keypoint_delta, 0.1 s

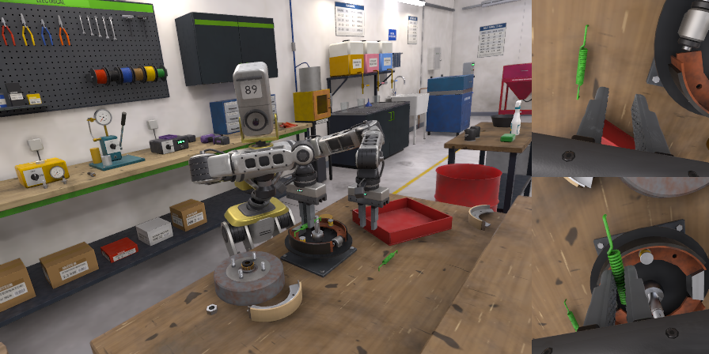R 83 405 859, 0 100 0, -70 0 71, 11. L 273 453 909, 0 100 -1, -70 1 71, 26. Base. Camera 567, -3 28 96, 99 10 0

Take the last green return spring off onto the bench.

R459502467491500507507500491 L466478529499500500499501500 B500500500
